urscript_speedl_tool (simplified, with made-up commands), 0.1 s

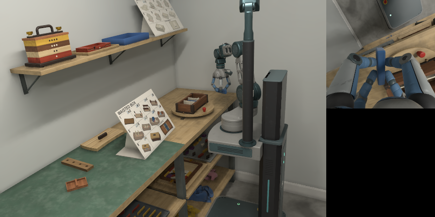R 356 662 2055, -1 100 0, -98 0 19, 30, tips 0 -24 156, 24 0 156, 0 25 156, -23 0 157. Base. Camera 817, -3 35 94, 100 9 0

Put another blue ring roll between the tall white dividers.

speedl(in_tool([0.000, 0.000, 0.000, 0.00, 0.00, 0.00]), a=5)
rq_move(231)
set_thumb([0.000, 0.000, 0.000])
set_index([0.000, 0.000, 0.000])
set_middle([0.000, 0.000, 0.000])
set_ring([0.000, 0.000, 0.000])
set_base([0.133, -0.001, -0.24])
